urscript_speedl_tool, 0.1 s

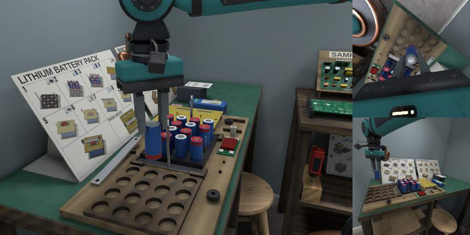R -47 210 478, 0 100 1, -90 0 -44, 31. Camera 1217, 0 38 92, 100 1 0

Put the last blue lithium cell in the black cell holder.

speedl(in_tool([-0.125, -0.174, -0.060, 0.00, 0.00, 0.00]), a=5)
rq_move(200)
